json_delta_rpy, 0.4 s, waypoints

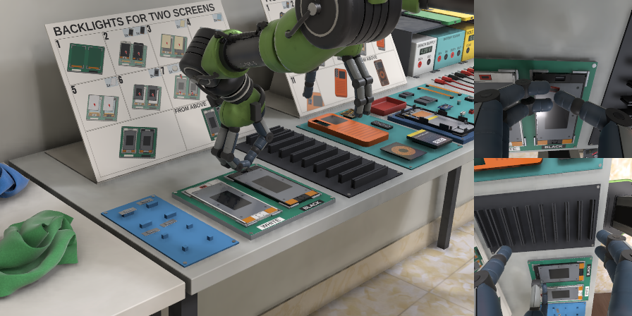R 438 -97 939, 0 0 -100, -100 -1 0, 115, tips 0 -66 146, 12 65 147, -12 65 147. L 491 79 833, -1 -8 -100, -4 -100 8, 2, tips 0 10 129, 12 -12 131, -12 -7 129. Base. Camera -379 924 1366, 67 -63 -39, -68 -73 3

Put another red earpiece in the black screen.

{"right": {"position": {"x": -0.2, "y": 0.4, "z": 0.1}, "rotation": {"roll": 0.2, "pitch": -0.1, "yaw": -0.5}, "thumb": {"thumb_x": 0.0, "thumb_y": -0.3, "thumb_z": -0.1}, "index": {"index_x": 0.0, "index_y": 0.4, "index_z": -0.1}, "middle": {"middle_x": 0.0, "middle_y": 0.5, "middle_z": 0.7}}, "left": {"position": {"x": 4.6, "y": -11.4, "z": -7.0}, "rotation": {"roll": -0.3, "pitch": -0.4, "yaw": 1.8}, "grip": 0.00, "thumb": {"thumb_x": 0.0, "thumb_y": -2.4, "thumb_z": -1.3}, "index": {"index_x": 0.0, "index_y": 3.7, "index_z": -1.8}, "middle": {"middle_x": 0.0, "middle_y": 0.0, "middle_z": 0.6}}, "base": {"forward": -0.5, "left": 0.1, "turn_left": 0.0}}
